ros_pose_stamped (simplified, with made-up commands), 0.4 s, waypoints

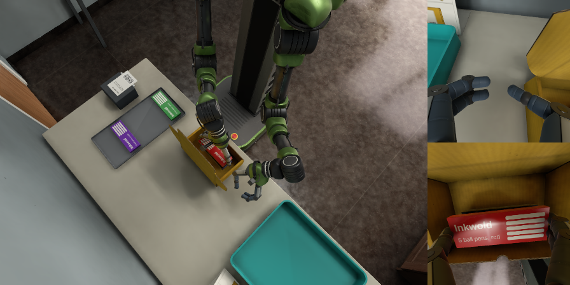R 451 241 865, 11 0 -99, -4 -100 0, 126, tips 0 -84 140, 12 83 141, -12 83 141. L 514 438 902, 72 -2 -69, -2 -100 1, 26, tips 0 22 130, 12 -21 130, -12 -22 130. Base. Camera 708 470 1943, -24 -22 -94, -72 70 2
right_pose: {position: {x: 0.4515, y: 0.2413, z: 0.8653}, orientation: {x: 0.998, y: -0.022, z: 0.057, w: 0.001}}
right_gripper: {position: 0.1261}
right_thumb: {thumb_x: 0.0000, thumb_y: -0.0841, thumb_z: 0.1395}
right_index: {index_x: 0.0115, index_y: 0.0830, index_z: 0.1412}
right_middle: {middle_x: -0.0115, middle_y: 0.0835, middle_z: 0.1408}
left_pose: {position: {x: 0.5145, y: 0.4381, z: 0.9017}, orientation: {x: 0.919, y: -0.009, z: 0.394, w: 0.007}}
left_gripper: {position: 0.0264}
left_thumb: {thumb_x: 0.0000, thumb_y: 0.0222, thumb_z: 0.1299}
left_index: {index_x: 0.0115, index_y: -0.0210, index_z: 0.1304}
left_middle: {middle_x: -0.0115, middle_y: -0.0217, middle_z: 0.1305}
base: {forward: 0.0000, left: 0.0000, turn_left: 0.000}

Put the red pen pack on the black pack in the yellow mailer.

right_pose: {position: {x: 0.4519, y: 0.2406, z: 0.8430}, orientation: {x: 0.999, y: -0.022, z: 0.049, w: 0.000}}
right_thumb: {thumb_x: 0.0000, thumb_y: -0.0598, thumb_z: 0.1481}
right_index: {index_x: 0.0115, index_y: 0.0637, index_z: 0.1485}
right_middle: {middle_x: -0.0115, middle_y: 0.0597, middle_z: 0.1496}
left_pose: {position: {x: 0.5148, y: 0.4381, z: 0.9021}, orientation: {x: 0.920, y: -0.011, z: 0.391, w: 0.007}}
left_gripper: {position: 0.0269}
left_thumb: {thumb_x: 0.0000, thumb_y: 0.0221, thumb_z: 0.1299}
left_index: {index_x: 0.0115, index_y: -0.0209, index_z: 0.1307}
left_middle: {middle_x: -0.0115, middle_y: -0.0220, middle_z: 0.1310}
base: {forward: 0.0000, left: -0.0006, turn_left: 0.000}
